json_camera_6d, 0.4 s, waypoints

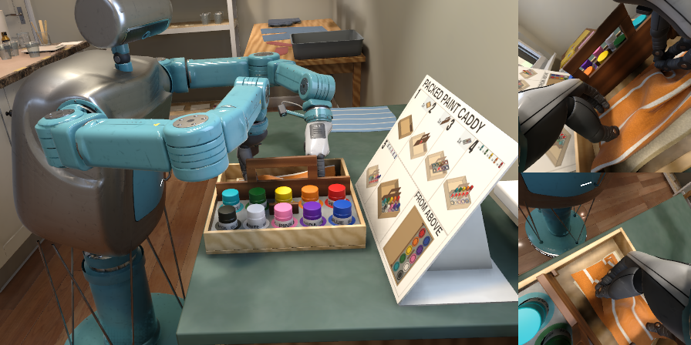R -15 33 1054, 17 98 -4, -17 7 98, 0, tips 14 41 126, 21 49 125, 4 47 126. L 131 22 1061, 7 90 43, 3 -43 90, 40, tips 15 -19 124, 21 -74 125, 4 -74 125. Base. Camera 518, -7 -90 -42
{"right": {"position": [-0.015, 0.033, 1.054], "rotation": [-0.971, 0.158, -0.181, -0.171, 0.070, 0.983], "gripper": 0.000, "thumb": [0.014, 0.041, 0.126], "index": [0.021, 0.049, 0.125], "middle": [0.004, 0.047, 0.126]}, "left": {"position": [0.131, 0.022, 1.061], "rotation": [-0.997, 0.048, 0.059, 0.033, -0.430, 0.902], "gripper": 0.040, "thumb": [0.015, -0.019, 0.124], "index": [0.021, -0.074, 0.125], "middle": [0.004, -0.074, 0.125]}, "base": [0.000, 0.000, 0.000]}

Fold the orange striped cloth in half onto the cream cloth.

{"right": {"position": [-0.015, 0.034, 1.054], "rotation": [-0.971, 0.158, -0.181, -0.171, 0.070, 0.983], "gripper": 0.000, "thumb": [0.016, 0.059, 0.120], "index": [0.020, 0.038, 0.120], "middle": [0.005, 0.042, 0.123]}, "left": {"position": [0.131, 0.025, 1.063], "rotation": [-0.997, 0.048, 0.059, 0.033, -0.430, 0.902], "gripper": 0.040, "thumb": [0.015, -0.019, 0.124], "index": [0.021, -0.074, 0.126], "middle": [0.004, -0.074, 0.125]}, "base": [0.000, 0.000, 0.000]}
